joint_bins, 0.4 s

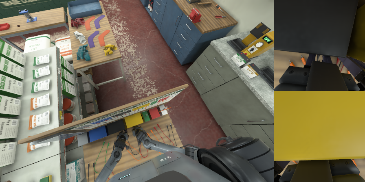R joints -17 7 -53 76 24 -36 35, 206 6 69, 36 17 -92, -1 -98 -18, 26. L joints -21 22 -47 87 13 -34 43, 207 112 70, 36 -17 -92, 0 -98 18, 26. Torso joints 754. Base. Camera 213 -19 1061, 34 -12 -93, -33 -94 0

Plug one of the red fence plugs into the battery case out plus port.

111 151 125 164 154 115 123 71 126 117 105 139 169 106 96 71 128 128 128 128
